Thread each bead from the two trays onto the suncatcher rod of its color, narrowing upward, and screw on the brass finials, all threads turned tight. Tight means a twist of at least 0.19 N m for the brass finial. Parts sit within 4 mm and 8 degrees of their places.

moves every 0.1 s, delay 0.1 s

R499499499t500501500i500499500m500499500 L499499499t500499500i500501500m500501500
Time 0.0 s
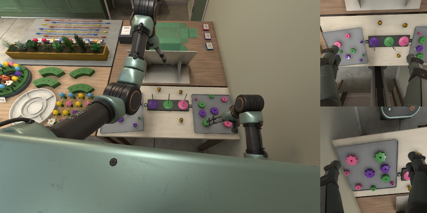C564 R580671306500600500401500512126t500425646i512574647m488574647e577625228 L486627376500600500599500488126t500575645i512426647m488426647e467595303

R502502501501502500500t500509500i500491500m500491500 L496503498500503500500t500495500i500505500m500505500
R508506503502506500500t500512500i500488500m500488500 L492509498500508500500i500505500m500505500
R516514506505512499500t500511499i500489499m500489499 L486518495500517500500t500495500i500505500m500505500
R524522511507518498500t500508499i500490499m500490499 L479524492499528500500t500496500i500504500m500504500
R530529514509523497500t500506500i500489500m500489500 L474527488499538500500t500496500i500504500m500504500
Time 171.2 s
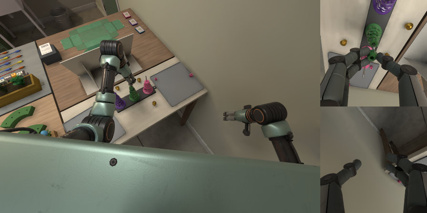C564 R591661311503595530401500511048t500467646i512532646m488532647e600612215 L455654365507599509427500568010t500513645i512485646m488487646e441618284

L497502501
L497504500
L498506499
L499506499
L500506499
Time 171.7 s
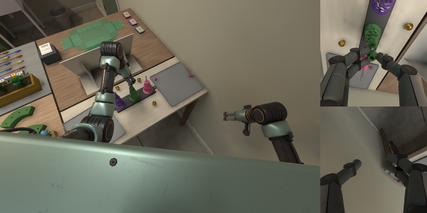C564 R591661311503595530401500511048t500467646i512532646m488532647e600612215 L454656366507599509427500568010t500513645i512485646m488487646e441618284

L500504499
hold
hold
hold
L499505499
L499511499
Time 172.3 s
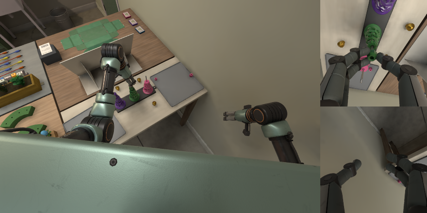C564 R591661311503595530401500511048t500467646i512532646m488532647e600612215 L454658366507599509427499568010t500513645i512485646m488487646e441618284

L499513499
L499511499
L499507499
hold
hold
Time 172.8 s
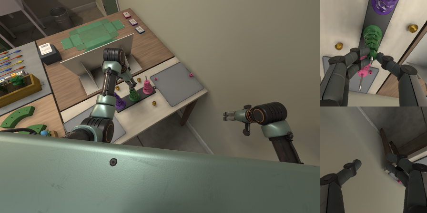C564 R591661311503595530401500511048t500467646i512532646m488532647e600612215 L454664366507599509427500568010t500513645i512485646m488487646e441619283

hold
Lt500495499i500504499m500504499
L500500499t500501500i500501500m500501500
Lt500501500i500498500m500498500
Lt500502500i500497500m500497500
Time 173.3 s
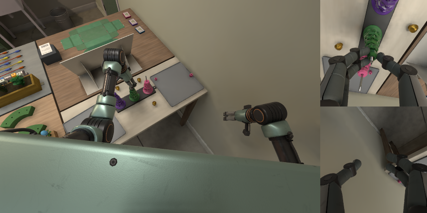C564 R591661311503595530401500511048t500467646i512532646m488532647e600612215 L454664366507599509427499568012t500515646i512485647m488486647e441619283

L499498499t500503500i500496500m500496500
L499496499t500509500i500492500m500492500
L500491499t500517500i500484500m500484500
L501485498t500516500i500487500
L501478497i500491500m500490500
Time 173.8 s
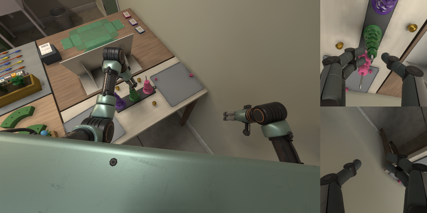C564 R591661311503595530401500511048t500467646i512532646m488532647e600612215 L454661366507599509427499568037t500527646i512473647m488474647e441619283

L501472497
L500471499
L498473501499500499500
L497481501
L497487501
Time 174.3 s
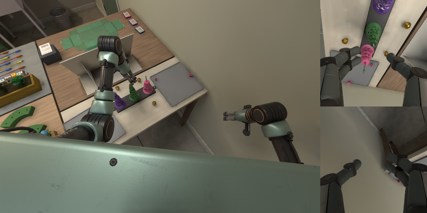C564 R591661311503595530401500511048t500467646i512532646m488532647e600612215 L454648366508599508427500568050t500534646i512467647m488467647e441617286

L499494500
hold
hold
hold
B500500502
B500499509
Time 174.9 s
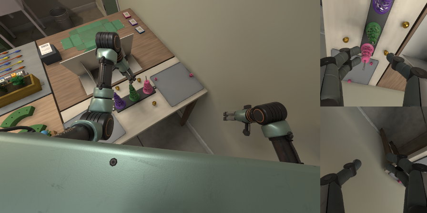C564 R591661311503595530401500511048t500467646i512532646m488532647e600612215 L454646366508599508427501568050t500534646i512467647m488467647e441616287

B500499519
B500498530
B501498539
B501497548
B501497556
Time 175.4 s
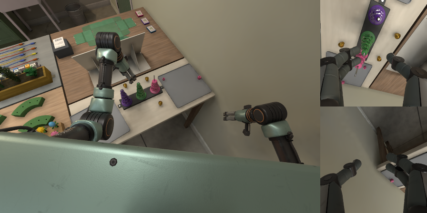C564 R591661311503595530401500511048t500467646i512532646m488532647e600612213 L454646366508599508427501568050t500534646i512467647m488467647e442616288

B501497564
B501496569
B501496575
B501496579
B501496579
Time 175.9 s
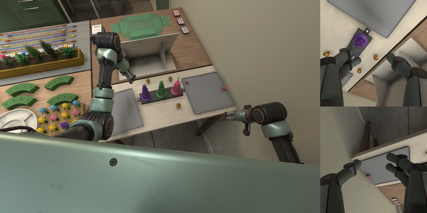C564 R591661311503595530401500511048t500467646i512532646m488532647e600612212 L454646366508599508427501568050t500534646i512467647m488467647e442616289

B501495581
L499499499 B501495582
B501496581
B501496576
B501496571
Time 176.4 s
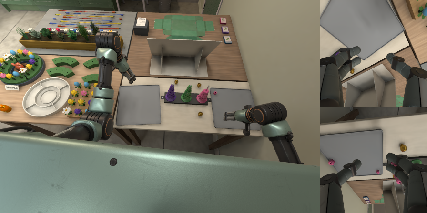C564 R591661311503595530401500511048t500467646i512532646m488532647e600612212 L454646366508599508427501568050t500534646i512467647m488467647e442616289

B501496566
B501497560
B501497552
B500497544
B500498535
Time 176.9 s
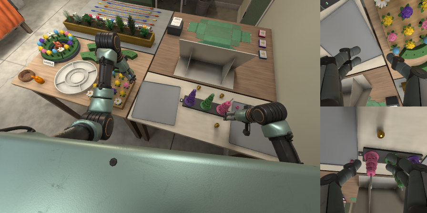C564 R591661311504595530401500511048t500467646i512532646m488532647e600612213 L454646366508599508427501568050t500534646i512467647m488467647e441616288

B500499527
B500499516
hold
hold
R501499498500501500500 B500500500
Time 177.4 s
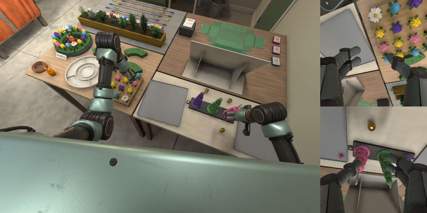C564 R591661311504595530401500511048t500467646i512532646m488532647e600612215 L454646366508599508427501568050t500534646i512467647m488467647e441616287

R508501496500504500500
R517502494500509500500
R531505489500517500500
R544508485500524500500
R553509483500529500500
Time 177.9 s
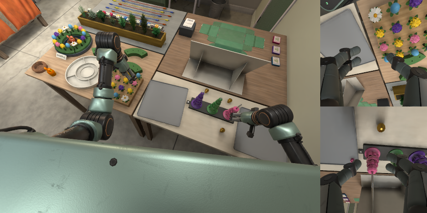C564 R601662308509595529404500529048t500467646i512532646m488532647e608606213 L454646366508599508427501568050t500534646i512467647m488467647e441616287

R558511481500532500500
R558512481500533500500
R558512481500533500500
R559513481500533500500
R557514481500533500500
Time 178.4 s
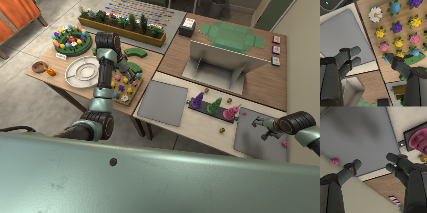C564 R633669298523596518437500578048t500467646i512532646m488532647e624585213 L454646366508599508427501568050t500534646i512467647m488467647e440616287

R558516482500534499500
R557517482500533499500
R554519483500532499500
R551520484500530499500
R542520486500525500500
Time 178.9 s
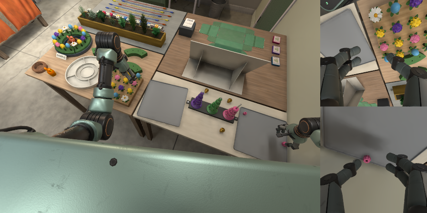C564 R664680288530596502494500600048t500467646i512532646m488532647e623589217 L454646366508599508427501568050t500534646i512467647m488467647e440616287

R532519489500520500500
R520515493500513499500
R511510496500507499500
R504504497500503499500
R500500499
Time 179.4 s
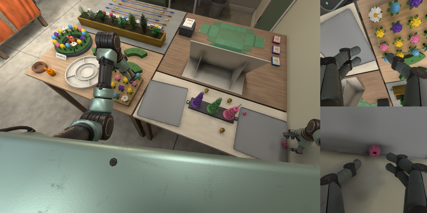C564 R678688283528596493522500597048t500467646i512532646m488532647e618598228 L454646366508599508427501568050t500534646i512467647m488467647e440616287

R498499499
hold
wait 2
R498498500
hold
hold
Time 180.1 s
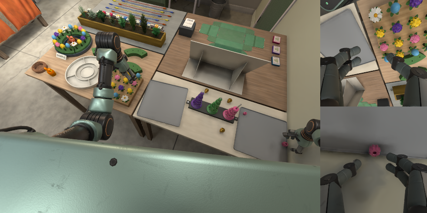C564 R678688283529595493522500597048t500467646i512532646m488532647e618599229 L454646366508599508427501568050t500534646i512467647m488467647e440616287

hold
R499507499t500506499i500495500m500495500
R498516500
R498518500t500505500m500495500
R499514500t500504500i500495500m500495500
R499509499t500504500m500495500
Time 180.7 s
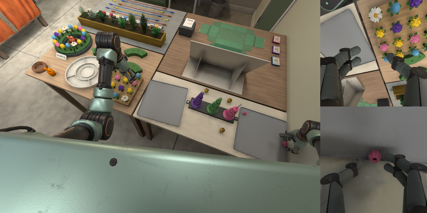C564 R677694283529596493522500597038t500472645i512528646m488527647e615602232 L454646366508599508427501568050t500534646i512467647m488467647e440616287

R498503499t500505500i500496500m500495500
Rt500505500i500496500m500495500
Rt500504500i500496500m500495500
R500499499t500505500i500496500m500495500
Rt500504500i500496500m500495500
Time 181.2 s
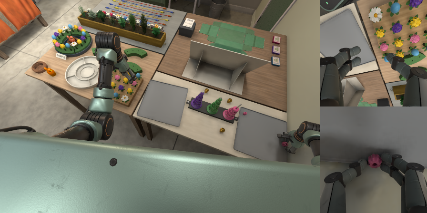C564 R677697283529595493522500598025t500479645i512522646m488520647e614603234 L454646366508599508427501568050t500534646i512467647m488467647e440616287

Rt500499500i500496500m500499500
Rt500499500i500496500
R499498499i500495500
R499497499t500502500i500500499m500499500
R499492499t500506498i500498499m500496499
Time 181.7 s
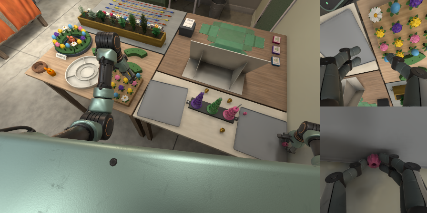C564 R677697283529595493522500598022t500479646i512517647m488518647e614603235 L454646366508599508427501568050t500534646i512467647m488467647e440616287

R498486500t500510497i500495498m500493498
R491477504501499500500t500511496i500492498m500491497
R480470510501498501500t500508497i500493498m500493498
R470464517500496500500t500507498
R462461522500496500500t500508498i500493498m500493498
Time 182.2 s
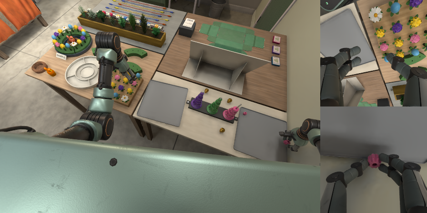C564 R674688286529596494521499598018t500482645i512518646m488517646e617599228 L454646366508599508427501568050t500534646i512467647m488467647e440616287

R458462525500495500500t500509497i500492498
R456463527500495501500t500510496i500492497m500492497
R455466527500495501500
R454468527500495500500
R453469528500494500500
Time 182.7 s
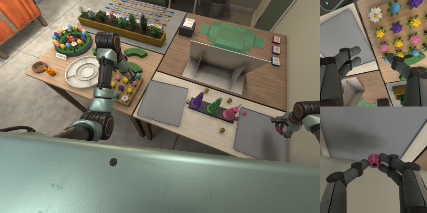C564 R652669300529596497512499599018t500482645i512517646m488516646e619597225 L454646366508599508427501568050t500534646i512467647m488467647e440616287

R452470529500494500500
R450473530500494500500t500508497i500493498m500494498
R450476530500495500500t500506498i500494498m500495499
R451481530499494500500
R452486529499494500500
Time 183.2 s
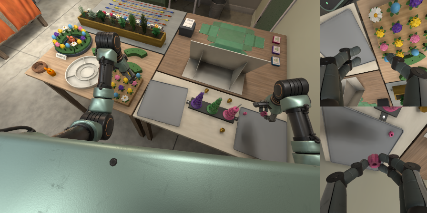C564 R627654316530596500501499600018t500482645i512517646m488516646e606610237 L454646366508599508427500568050t500534646i512467647m488467647e440616287

R458494524500495500500m500495498
R466500519501497500500
R477505512500498500500
R486506507500498500500
hold
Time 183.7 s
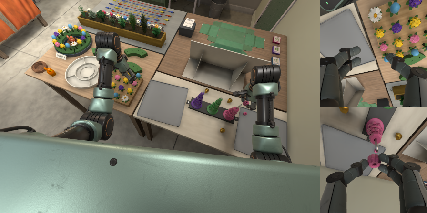C564 R607652328529596502493500600018t500481645i512517646m488516646e584620251 L454646366508599508427501568050t500534646i512467647m488467647e441616287

R499501500
hold
hold
hold
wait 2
R501499498
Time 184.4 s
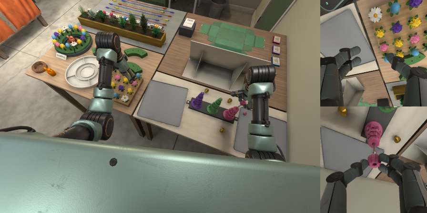C564 R606653329529596502492500600018t500481645i512517646m488516646e582621252 L454646366508599508427501568050t500534646i512467647m488467647e441616287

hold
R500499499
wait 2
R500500500
R501502501
R501504501
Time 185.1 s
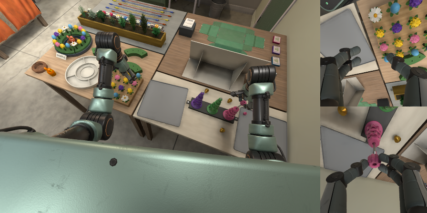C564 R606654329529596502492500600018t500481645i512517646m488516646e582621252 L454646366508599508427501568050t500534646i512467647m488467647e441616287

R500505500
R499506499
R499506498
R500504498
R500501499
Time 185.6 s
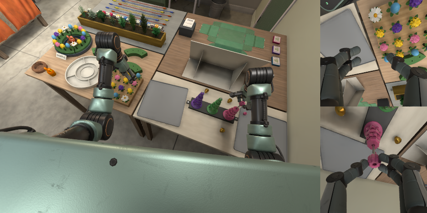C564 R606657330529596502492500600018t500481645i512517646m488516646e581621252 L454646366508599508427501568050t500534646i512467647m488467647e440616287

hold
hold
R499506499
R499514499
R500519499
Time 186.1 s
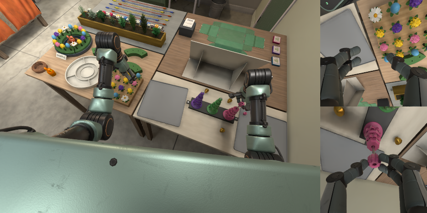C564 R606660330529596502492500600018t500481645i512517646m488516646e581621251 L454646366508599508427501568050t500534646i512467647m488467647e441616287

R500520499
R500518499
R500513499
R500506499
hold
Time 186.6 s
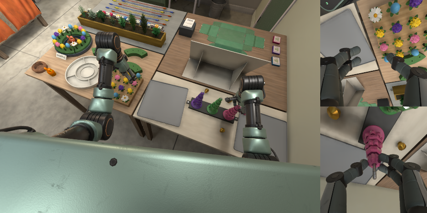C564 R606669330529596502492500600018t500481645i512517646m488516646e579622250 L454646366508599508427501568050t500534646i512467647m488467647e441616287

hold
Rt500504499i500497499m500498499
R500500499t500499500i500499500m500499500
Rt500498500i500502500m500501500
Rt500497500i500503500m500503500
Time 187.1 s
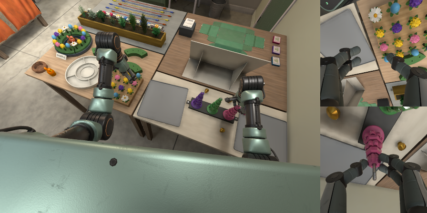C564 R607669330529596502492500600020t500480646i512517646m488516646e579622250 L454646366508599508427501568050t500534646i512467647m488467647e441616287

R500499499t500497500i500504500m500505500
R501496500t500493500i500508500m500510500
R505490501500499500500i500508500m500510500
R510485503500496500500t500495500m500507500
R520482505500490501500
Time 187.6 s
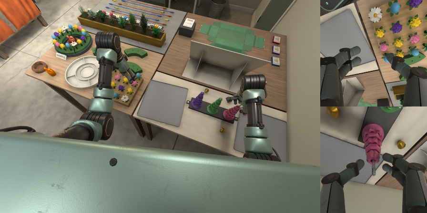C564 R608666330529596503491500600037t500472646i512526646m488526646e580622250 L454646366508599508427501568050t500534646i512467647m488467647e441616287

R530482505500484501500
R535491503500476501500
R534504500500470502500
R531515497499467502500
R526523496499466502500
